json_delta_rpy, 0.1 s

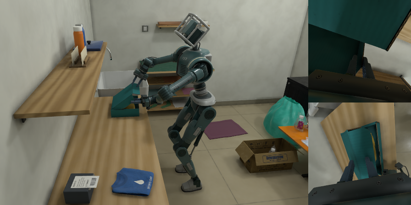R 491 -44 204, 50 -3 -86, -86 4 -50, 33. L 526 107 126, 100 6 4, -6 99 -12, 16. Base. Camera 591 1747 866, -13 -90 -42, -99 14 0

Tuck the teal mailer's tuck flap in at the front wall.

{"left": {"position": {"x": -7.6, "y": 1.0, "z": 0.2}, "rotation": {"roll": 1.1, "pitch": 0.9, "yaw": 0.5}}}
